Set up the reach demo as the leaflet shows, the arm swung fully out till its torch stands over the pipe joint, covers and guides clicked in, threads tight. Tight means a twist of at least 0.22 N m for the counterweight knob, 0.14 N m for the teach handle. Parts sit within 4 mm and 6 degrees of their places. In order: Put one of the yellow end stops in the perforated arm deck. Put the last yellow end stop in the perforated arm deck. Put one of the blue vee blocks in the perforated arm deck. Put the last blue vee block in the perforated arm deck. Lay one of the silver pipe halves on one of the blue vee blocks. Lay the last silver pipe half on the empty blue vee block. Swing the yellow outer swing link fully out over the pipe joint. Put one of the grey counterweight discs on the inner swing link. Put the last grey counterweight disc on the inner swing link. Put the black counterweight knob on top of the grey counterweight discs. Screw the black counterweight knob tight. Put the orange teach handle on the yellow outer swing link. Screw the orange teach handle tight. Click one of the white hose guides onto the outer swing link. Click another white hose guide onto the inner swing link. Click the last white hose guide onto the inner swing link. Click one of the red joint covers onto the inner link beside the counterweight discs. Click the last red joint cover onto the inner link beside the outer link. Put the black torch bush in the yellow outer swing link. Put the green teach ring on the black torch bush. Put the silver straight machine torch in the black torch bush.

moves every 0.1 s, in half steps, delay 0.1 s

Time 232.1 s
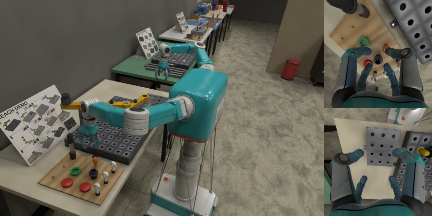C530 R515674667500600500415500448080t500453623i547500623m500547623r453500623e580625696 L424692477489599500517502599043t500528623i527500623m500473623r472500623e485623432

L516530499504466491500
L517526500502466490500
L516522499501470491500
L513518499502474494500
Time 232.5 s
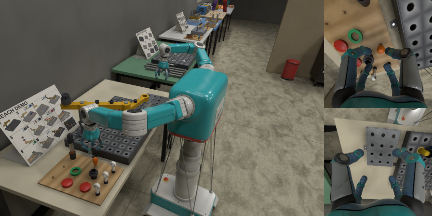C530 R515674667500600500415500448080t500453623i547500623m500547623r453500623e580625696 L428699476497600500492500600043t500528623i527500623m500473623r472500623e484625432

L510516500501482496500
L507512500500490497500
L503506500501496498500
hold
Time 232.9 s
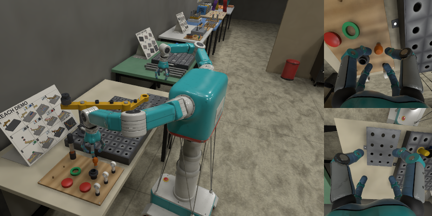C530 R515674667500600500415500448080t500453623i547500623m500547623r453500623e580625696 L429703476500600500480500598043t500528623i527500623m500473623r472500623e483626433

L503496500500500500500
hold
L500496500
L500500500
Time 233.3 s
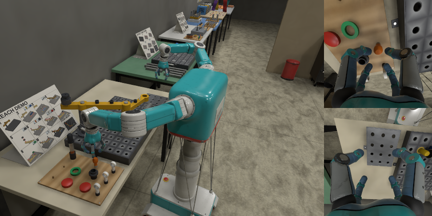C530 R515674667500600500415500448080t500453623i547500623m500547623r453500623e580625696 L429703476500600500480500598043t500528623i527500623m500473623r472500623e483626433

L505516496
L509534494
L508548496e492506504
L505552496
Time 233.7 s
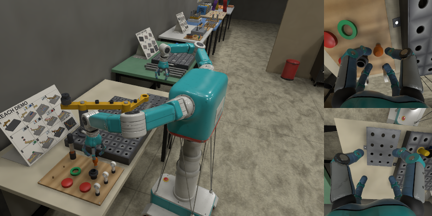C530 R515674667500600500415500448080t500453623i547500623m500547623r453500623e580625696 L430708476500600500480500598043t500528623i527500623m500473623r472500623e483627433

L501542498
L504532498
L501514498
hold
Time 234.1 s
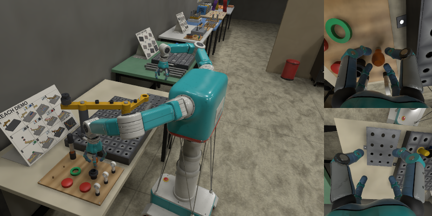C530 R515674667500600500415500448080t500453623i547500623m500547623r453500623e580625696 L431717475500600500480500598043t500528623i527500623m500472623r472500623e480630434

L500496500
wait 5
L500496500
hold
hold
hold
L502498501t500495500i496500500m500505500r505500500
hold
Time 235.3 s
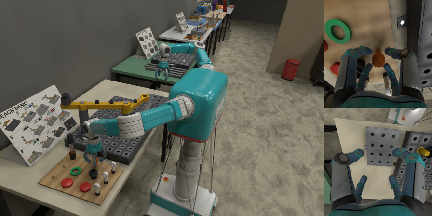C530 R515674667500600500415500448080t500453623i547500623m500547623r453500623e580625696 L430717476500600500480500598042t500528623i527500623m500473623r472500623e480630434

L503498500t500495500i496500500m500505500r505500500
Lt500495500i496500500m500505500r505500500
Lt500495500i496500500m500505500r505500500
Lt500495500i496500500m500505500r505500500
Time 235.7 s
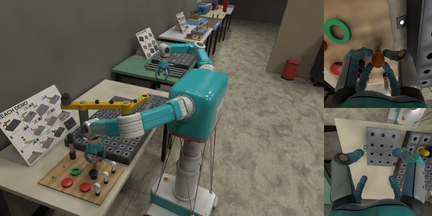C530 R515674667500600500415500448080t500453623i547500623m500547623r453500623e580625696 L431718476500600500480500598030t500521623i522500623m500479623r478500623e480630434

Lt500495500i496500500m500505500r505500500
Lt500501500i495500500m500501500r505500500
Lt500497499i496500499m500505498r504500498
Lt500491496i488500495m500513494r512500494
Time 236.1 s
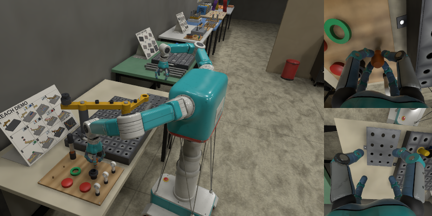C530 R515674667500600500415500448080t500453623i547500623m500547623r453500623e580625696 L431718476500600500480500598026t500520624i520500624m500481624r482500624e480630434

Lt500485493i481500490m500520489r519500489
Lt500485492i479500488m500522488r521500488
hold
Lr520500489
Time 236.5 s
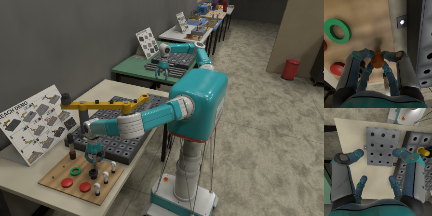C530 R515674667500600500415500448080t500453623i547500623m500547623r453500623e580625696 L431718476500600500480500598022t500517623i518500623m500482623r483500623e480630434

hold
hold
hold
hold
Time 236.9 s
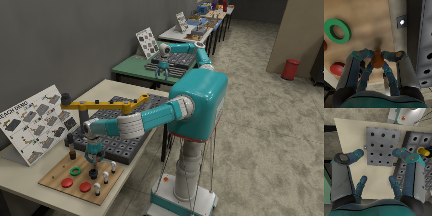C530 R515674667500600500415500448080t500453623i547500623m500547623r453500623e580625696 L431718476500600500480500598022t500517623i518500623m500482623r483500623e480630434

L502480501
L502466501
L501456498
L501456498
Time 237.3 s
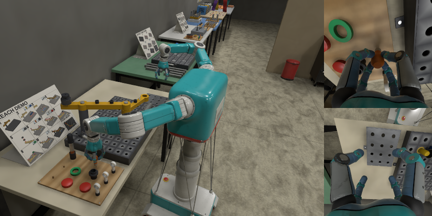C530 R515674667500600500415500448080t500453623i547500623m500547623r453500623e580625696 L431714476500600500480500598022t500517623i518500623m500482623r483500623e481629434

L502468501
hold
L501496498
hold
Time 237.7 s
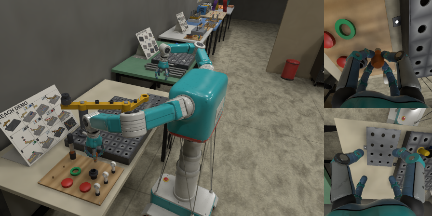C530 R515674667500600500415500448080t500453623i547500623m500547623r453500623e580625696 L431709476500600500480500598022t500517623i518500623m500482623r483500623e482627433

hold
hold
L502478501500494500500
L503454502500488500500
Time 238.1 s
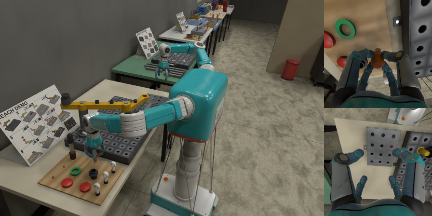C530 R515674667500600500415500448080t500453623i547500623m500547623r453500623e580625696 L431709476500600500479500598022t500517623i518500623m500482623r483500623e482627433

L505432506500482500500
L508418513500474500500
L511408522500468500500
L517402532500464500500
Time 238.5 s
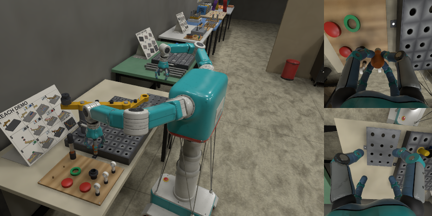C530 R515674667500600500415500448080t500453623i547500623m500547623r453500623e580625696 L432694478500600500464500593022t500517623i518500623m500482623r483500623e485624432

L523402541500462500500
L524406549501462498500
L528412557500464497500
L531416564500464497500
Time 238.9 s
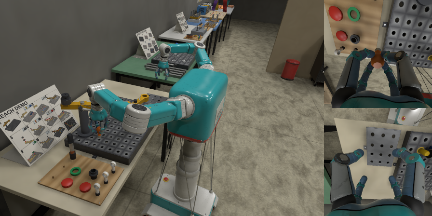C530 R515674667500600500415500448080t500453623i547500623m500547623r453500623e580625696 L436674487500600500440500580022t500517623i518500623m500482623r483500623e485621433

L534422570500462500500
L536428574500462500500e462484537
L541436578500462500500e457484543
L543440582501462498500e454486551
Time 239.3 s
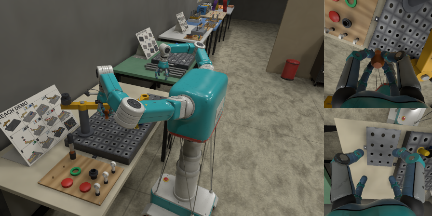C530 R515674667500600500415500448080t500453623i547500623m500547623r453500623e580625696 L443658503500600499420501560022t500517623i518500623m500482623r483500623e478619439

L540448585501462498500e451488559
L541452588500462500500e453480567
L544458590500462500500
L546462591501462498500
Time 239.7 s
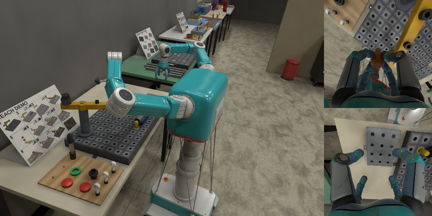C530 R515674667500600500415500448080t500453623i547500623m500547623r453500623e580625696 L452648521500600499407500536022t500517623i518500623m500482623r483500623e468615452

L548468592501464498500
L546474594500464500500
L548482595500462500500
L548490595500462500500e489468592
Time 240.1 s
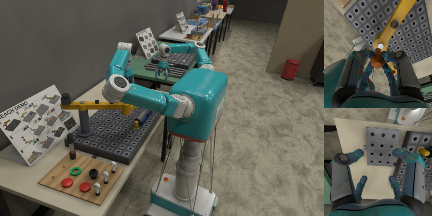C530 R515674667500600500415500448080t500453623i547500623m500547623r453500623e580625696 L462642541500600498400501510022t500517623i518500623m500482623r483500623e460610470

L548498595500462500500
L546506594500462500500
L544520587501462498500
L539534576503464500500
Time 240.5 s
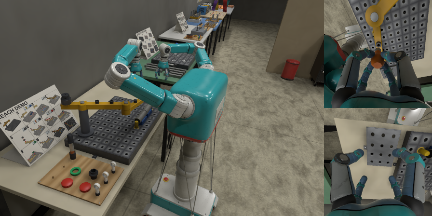C530 R515674667500600500415500448080t500453623i547500623m500547623r453500623e580625696 L472643562501600498402500482022t500517623i518500623m500482623r483500623e459604491

L528544557502466501500
L519550535500468500500
L510544517500478500500
L505534506500486500500
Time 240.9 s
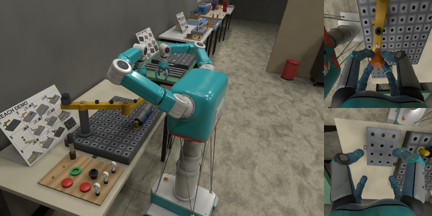C530 R515674667500600500415500448080t500453623i547500623m500547623r453500623e580625696 L477654573501600498409500458022t500517623i518500623m500482623r483500623e458605503

L503518502
hold
hold
hold
L503510492
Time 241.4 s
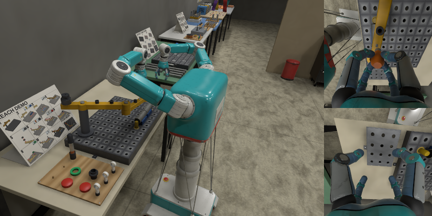C530 R515674667500600500415500448080t500453623i547500623m500547623r453500623e580625696 L477658573501600498411500455022t500517623i518500623m500482623r483500623e458606505

L505524489
L504526491
L502520497
L503510500
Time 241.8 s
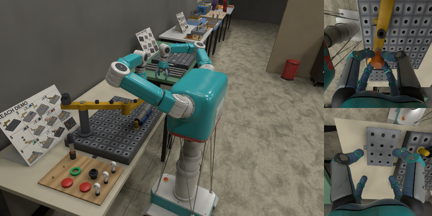C530 R515674667500600500415500448080t500453623i547500623m500547623r453500623e580625696 L478662572501600498411500455022t500517623i518500623m500482623r483500623e457608504

hold
hold
hold
L504500498503500500500
L504504498504508501500
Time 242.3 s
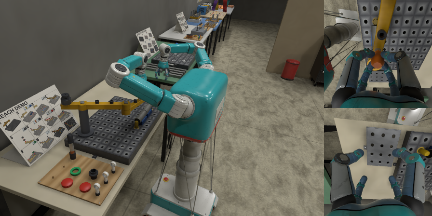C530 R515674667500600500415500448080t500453623i547500623m500547623r453500623e580625696 L478664572501600498411500455022t500517623i518500623m500482623r483500623e456609504

L505502496503546500500m500520489
L505500496502586501500
L504500498500608500500
L504500498499612502500
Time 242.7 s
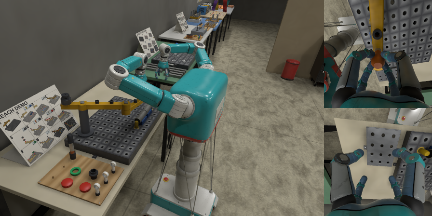C530 R515674667500600500415500448080t500453623i547500623m500547623r453500623e580625696 L478664572501600500401501485022t500518623i518500622m500482623r483500623e455611503

L504500498499612502500
L504500498500614500500
L504500498500614500500e493520503
L504500498502614501500
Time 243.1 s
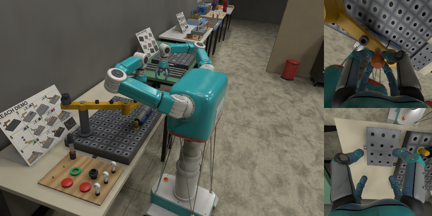C530 R515674667500600500415500448080t500453623i547500623m500547623r453500623e580625696 L478664572501600500422501562022t500518623i518500622m500482623r483500623e453617504

L504500498502612501500
L504500498500612500500
L504500498499614502500
L504500498500614500500
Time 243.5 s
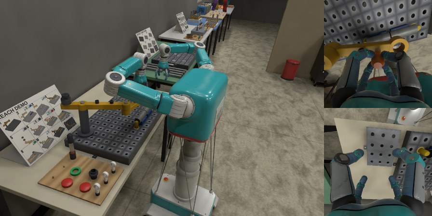C530 R515674667500600500415500448080t500453623i547500623m500547623r453500623e580625696 L478664572501600500492500600022t500518623i518500622m500482623r483500623e452621505

L504500498500614500500
L503500500500612500500e498512503
L503500500500612500500e501494498
L503500500502614501500
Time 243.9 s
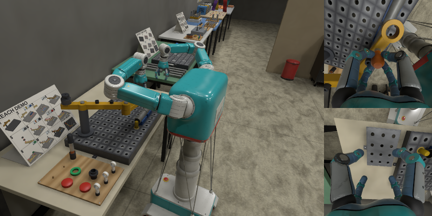C530 R515674667500600500415500448080t500453623i547500623m500547623r453500623e580625696 L478664572501600500568500573022t500517623i518500622m500482623r483500623e451625506

L503500500502614501500e499508502
L503500500500612500500e502496501
L503500500500612500500
L503500500500612500500e499506502
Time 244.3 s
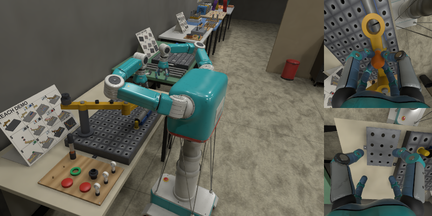C530 R515674667500600500415500448080t500453623i547500623m500547623r453500623e580625696 L478664572501600500600499500022t500517623i518500622m500482623r483500623e451624506

L504500501500614500500e501492498
L506500499500614500500
L506498499502612501500
L506498499500612500500e500500500
